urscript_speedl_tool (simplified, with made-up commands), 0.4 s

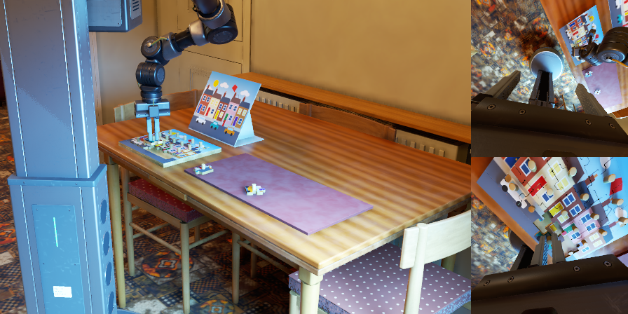R -267 581 1778, 0 100 -1, 96 0 28, 10. L -441 163 1731, 0 100 0, 100 0 -5, 110. Base. Camera 1420, 0 34 94, 100 -1 0

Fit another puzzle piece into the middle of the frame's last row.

right: speedl(in_tool([0.029, -0.004, 0.035, -0.02, 0.00, -0.05]), a=5)
right: rq_move(255)
left: speedl(in_tool([0.000, 0.000, 0.000, 0.00, 0.00, 0.00]), a=5)
left: rq_move(0)
set_base([0.000, 0.000, 0.000])
